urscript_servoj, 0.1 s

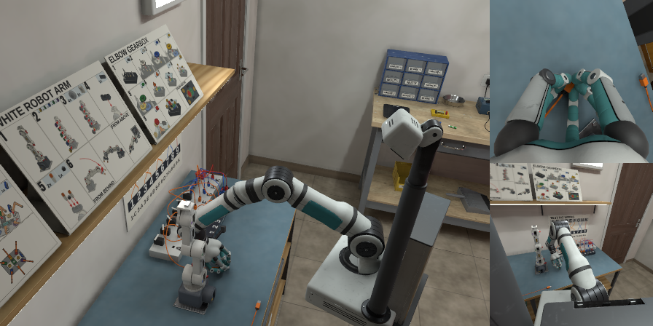R joints -22 56 78 -10 78 -86, 543 148 28, -42 -36 -83, -42 89 -17, 13, tips 0 -12 145, 12 -4 144, 8 11 144, -7 17 146, -14 -9 146. Torso joints 622. Base. Camera -153 1164 1289, 44 -72 -53, -84 -55 5
servoj([-0.3822, 0.9834, 1.3559, -0.1800, 1.3682, -1.4951])
rq_move(234)
set_thumb([0.000, -0.012, 0.145])
set_index([0.012, -0.004, 0.144])
set_middle([0.008, 0.011, 0.144])
set_ring([-0.007, 0.017, 0.146])
set_little([-0.014, -0.009, 0.146])
set_torso([0.622])
set_base([0.000, 0.000, 0.0000])

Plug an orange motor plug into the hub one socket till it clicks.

servoj([-0.3756, 0.8988, 1.4228, -0.1660, 1.3073, -1.5055])
rq_move(255)
set_thumb([0.000, -0.010, 0.144])
set_index([0.010, -0.003, 0.143])
set_middle([0.006, 0.008, 0.142])
set_ring([-0.007, 0.009, 0.143])
set_little([-0.009, -0.003, 0.143])
set_base([0.000, 0.000, 0.0001])
